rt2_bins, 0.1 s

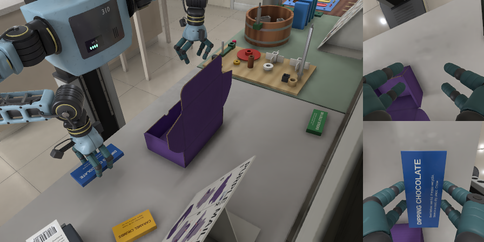R 368 -305 891, 1 0 -100, -100 6 -1, 55, tips 19 -35 130, 19 36 131, -19 36 131, -19 -36 131. L 349 203 965, -5 -13 -99, 34 93 -14, 60, tips 19 38 120, 19 -38 120, -19 -38 120, -19 38 120. Base. Camera 903 -520 1486, -49 55 -67, 79 61 -8

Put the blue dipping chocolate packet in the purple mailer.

0 134 136 130 127 129 130 162 128 128 128 128 128 128 128 128 128 128 128 128 128 128 128 128 128 128 119 128 128 128 128 128 128 128 128 128 128 128 128 128 128 128
